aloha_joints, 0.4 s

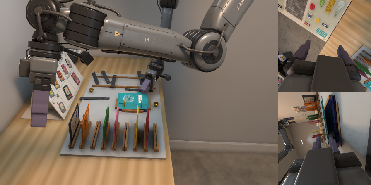R joints -30 33 -41 61 13 58 99, 127 -232 879, 71 66 -24, -11 -23 -97, 29. L joints 33 9 -11 80 -28 -99 24, 635 266 1177, 25 28 -93, -12 -94 -31, 94. Torso joints 786. Base. Camera 657 779 1496, -39 -78 -48, -90 43 4
[0.577, 0.155, -0.189, 1.388, -0.483, -1.729, 0.417, 1.00, -0.531, 0.568, -0.711, 1.057, 0.234, 1.014, 1.732, 0.31, 0.786, 0.000, 0.000, 0.000]

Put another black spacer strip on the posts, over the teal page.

[0.577, 0.155, -0.189, 1.387, -0.484, -1.729, 0.417, 1.00, -0.600, 0.800, -0.685, 1.404, 0.191, 0.635, 1.755, 0.31, 0.786, 0.000, 0.000, 0.000]
